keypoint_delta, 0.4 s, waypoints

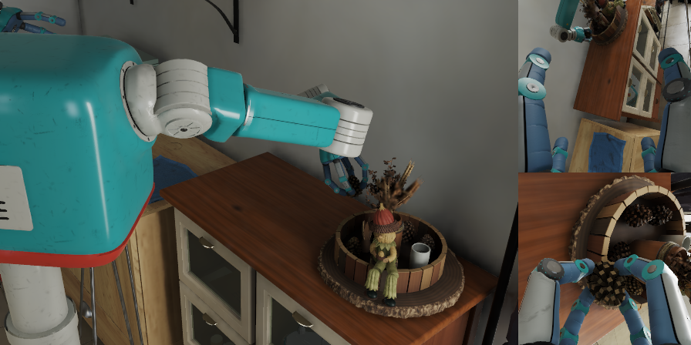R 220 669 1172, 41 83 -36, -31 -24 -92, 29, tips 0 -23 123, 22 0 123, 0 20 123, -21 0 123. L -436 359 1190, 84 54 -9, -12 2 -99, 126, tips 0 73 123, 73 0 123, 0 -73 123, -73 0 123. Camera 799, 0 47 88, 100 -1 0

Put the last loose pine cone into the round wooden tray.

R538511497507480458501491492t500505498i492500497m500491496r509500496 L500500500
